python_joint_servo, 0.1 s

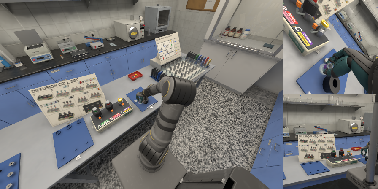R joints 80 22 42 124 43 22 -92, 411 -189 81, 0 -1 -100, 98 19 0, 14, tips 13 24 105, 18 50 106, 3 50 105. Torso joints 575. Base. Camera 2 109 697, 54 -42 -73, -61 -79 0
arm.servo_j([1.405, 0.386, 0.735, 2.156, 0.743, 0.385, -1.611])
arm.gripper.move(0.014)
arm.move_thumb(0.013, 0.024, 0.105)
arm.move_index(0.018, 0.050, 0.106)
arm.move_middle(0.003, 0.050, 0.105)
torso.move(0.575)
base.move(0.000, 0.000, 0.000)

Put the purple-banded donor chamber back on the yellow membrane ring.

arm.servo_j([1.326, 0.264, 0.740, 2.073, 0.655, 0.601, -1.496])
arm.gripper.move(0.000)
arm.move_thumb(0.014, 0.040, 0.100)
arm.move_index(0.017, 0.040, 0.102)
arm.move_middle(0.003, 0.046, 0.104)
